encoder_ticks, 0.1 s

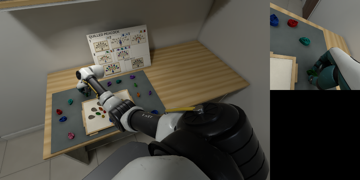R joints 39 -3 56 22 -66 -45, 619 -126 26, 0 0 -100, 74 67 0, 5, tips 15 33 125, 15 61 126, 6 44 75, -10 40 66, -21 39 59. Torso joints 386. Base. Head -40 52. Camera 57 -51 700, 45 -40 -80, -65 -76 1
2494,2009,2684,2301,1292,1540,5,15,33,125,15,61,126,6,44,75,-10,40,66,-21,39,59,386,0,0,2048,1588,2640

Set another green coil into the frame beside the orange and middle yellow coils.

2494,2009,2684,2301,1292,1540,0,15,35,124,15,58,125,6,44,75,-10,40,66,-21,39,59,386,0,0,2048,1588,2640
